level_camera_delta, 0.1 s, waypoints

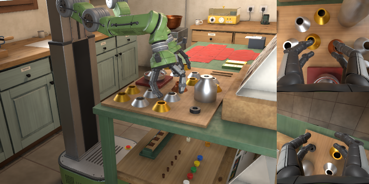R 105 362 884, 20 91 -35, -95 28 17, 62, tips 18 -39 147, 18 39 147, -18 39 147, -18 -39 147. L 203 389 1221, 45 87 -21, -50 6 -86, 53, tips 18 34 147, 18 -34 146, -18 -34 146, -18 34 146. Base. Camera 481, -1 38 93, 100 3 0

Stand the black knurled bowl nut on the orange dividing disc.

R559524523478458512501t500500500i500500500m500500500r500500500 L512502571514501507499t500500500i500500500m500500500r500500500 B500500500
